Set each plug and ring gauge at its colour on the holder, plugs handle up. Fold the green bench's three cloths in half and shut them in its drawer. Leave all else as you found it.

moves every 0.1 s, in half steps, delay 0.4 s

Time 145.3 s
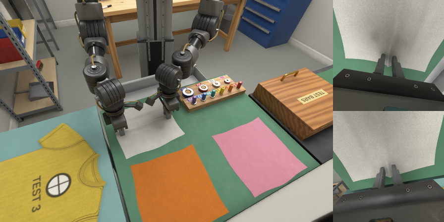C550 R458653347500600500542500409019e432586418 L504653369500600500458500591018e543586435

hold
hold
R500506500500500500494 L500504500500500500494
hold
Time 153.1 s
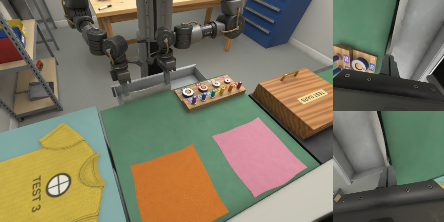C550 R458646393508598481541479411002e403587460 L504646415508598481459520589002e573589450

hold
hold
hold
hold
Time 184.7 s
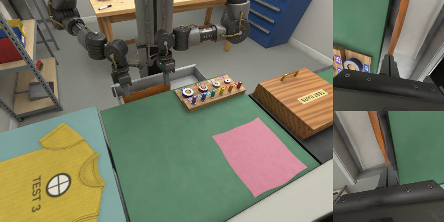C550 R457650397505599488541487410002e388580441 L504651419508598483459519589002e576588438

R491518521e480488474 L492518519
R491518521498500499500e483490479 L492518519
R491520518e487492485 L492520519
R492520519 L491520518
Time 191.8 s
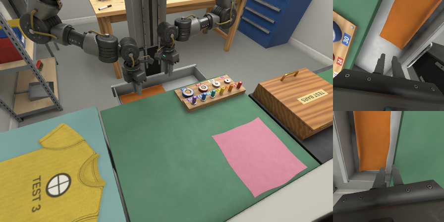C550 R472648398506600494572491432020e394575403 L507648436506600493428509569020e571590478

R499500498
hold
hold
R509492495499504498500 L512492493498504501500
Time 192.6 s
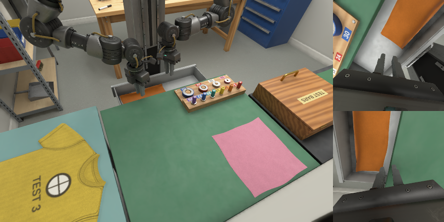C550 R473648398507600494574491433020e395575401 L508648436507600493426509567020e570590480

R546464475494520494500 L564466463494520501500
R547464474494520494500 L569464456493520504500
R549466473494520494500 L571466455492520502500
R554468470495518491500 L573468454492518498500
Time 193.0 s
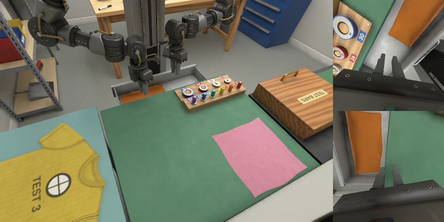C550 R480642395509599491566487426020e399578406 L518642431504599490433510574020e576589486

R559472470499516489500 L573472449493514495500
R561472467501514490500 L575474445493512495500
R561474467501514490500 L575476445491512496500
R559476466499514489500 L572476445491512496500
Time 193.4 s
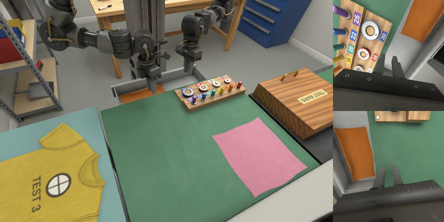C550 R489636390512598487555482419020e405581406 L531636423501599485443513581020e574588495

R559478461497512490500 L571478443493512495500
R559480459501510493500 L570478439494510494500
R562480455502508495500 L569478438497506495500
R563480452502504499500 L566480437501502497500
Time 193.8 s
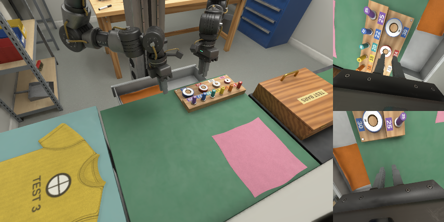C550 R502630383518597486545479413020e418586413 L547631412502598480452519586020e567589498

R563478448502502504500 L565480435502502499500
R562480446503500505500 L562482434504500500500
R560482442503500505500 L564482433506500499500
R559482441503500505500 L562480434506500499500
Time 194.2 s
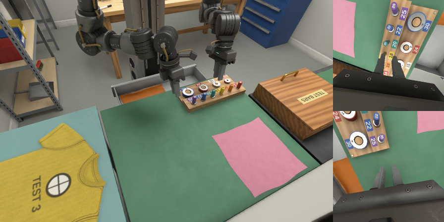C550 R517625373521597485538478410020e437590413 L564625398503597477458522588020e556591486

R560482442503498505500 L562480434504500500500
R560480442503498505500 L559480433504500500500
R557480442503500505503 L558480434506500499503
R555480438503500505500 L557480433506500499500
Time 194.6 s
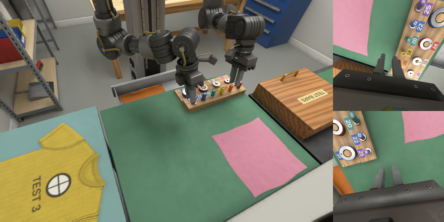C550 R528622363518598487538481410020e452591409 L576622387503598481459519589020e556590472

R553478435504500507507 L553478430507500501507
R552476433507500508500 L549476430508500502500
R551476431507500508504 L548476429509500500504
R550476432506500506500 L548476429509500500500
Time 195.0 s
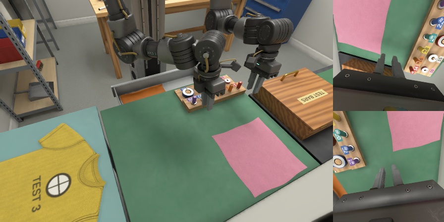C550 R541618351514598490540485410021e469588398 L589618373503599485459515590023e562587454

R547476431504500507504 L546476429508500502504
R546476434505500509500 L542476431508500502500
R545476437504500507500 L540476435507500501500
R539480447505500504500 L536480444504500500500
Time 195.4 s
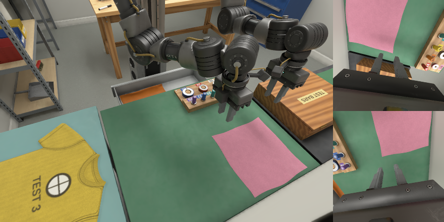C550 R552613336508600494541491409031e485580385 L599614358502600491459509591031e571578436

R531484456505500504503 L530482454504500500503
R523488467502500504500 L521488468
R517488477501500502500 L514490476503500501500
R508494489 L508494489
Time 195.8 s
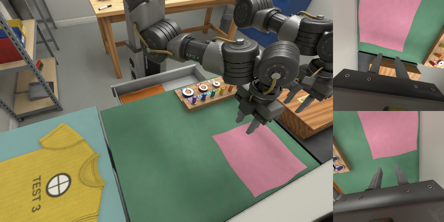C550 R562609323503600498541497409035e498568372 L609609344500600498459502591035e579563419

hold
hold
hold
hold
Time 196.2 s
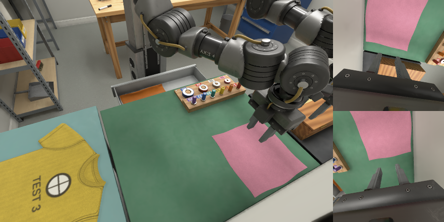C550 R567606316500600500541500409038e505557364 L613607337499600501459499591038e584551410

hold
L500502500
hold
hold
hold
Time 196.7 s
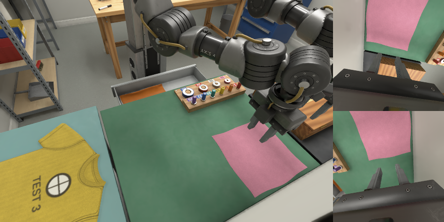C550 R567606316500600500541500409038e505557363 L613606337500600500459500591038e585550409

R500502500 L499502503
R500512500e501512502 L498512501e496516502
R500524500e501528502 L500526500e496530500
R501538502e501542502 L500538500e497542499
R500548500e501544502 L500548500e500546500
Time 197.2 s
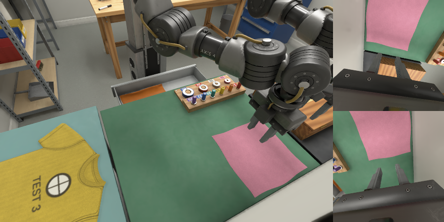C550 R567607316500600500541500409038e505557363 L613607337500600500459500591038e585550409

R500558500e500544500 L500558500e500544500
R500552500e500542500 L500552500e500542500
R500544500e500542500 L500544500e500544500
R498540501e500544500 L500538500e500544500
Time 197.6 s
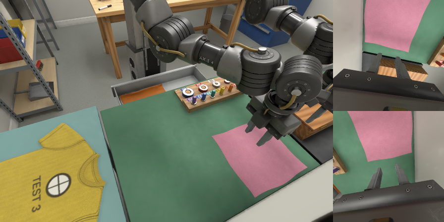C550 R567614316500600500541500409038e505565364 L613615337500600500459500591038e584558409

R498542501e500544500 L500540500e500544500
R500542500e500542500 L500542500e500544500
R500544500e500542500 L500544500e500544500
R500542500e501542502 L500542500e500544500
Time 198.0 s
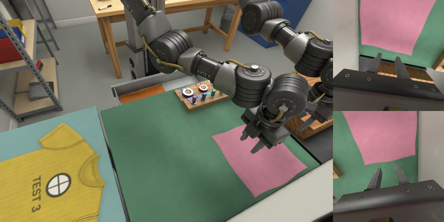C550 R567624316500600500541500409038e505571363 L613624337500600500459500591038e584565409

R500540500e501542502 L500540500e500544500
R501542502e500542500 L500542500e500544500
R501542502e500544500 L500544500e500546500
R500536500e500544500 L500538500e500546500
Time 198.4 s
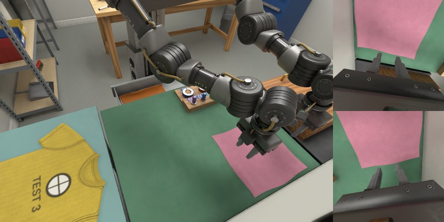C550 R567633316500600500541500409038e505581363 L613633337500600500459500591038e584574409

R500524500e501536502 L500524500e501540502
R500510500 L500510500
hold
R498500501
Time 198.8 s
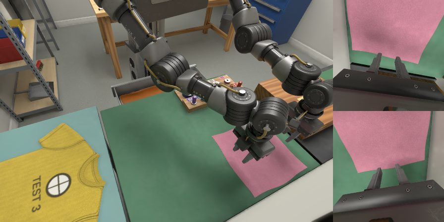C550 R567642317500600500541500409038e505590363 L613642337500600500459500591038e584583409

hold
hold
R500510500 L498510501
R498518501 L499516503
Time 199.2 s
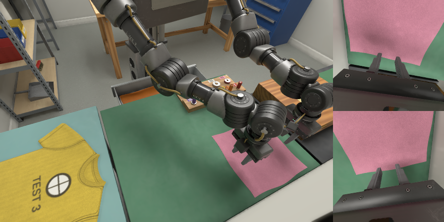C550 R567644316500600500541500409038e505594364 L613644337500600500459500591038e584588409

R498522501 L499522503
R498524501 L501524502
R498526501 L501526502499500498500
R498524501498500501500 L501522502
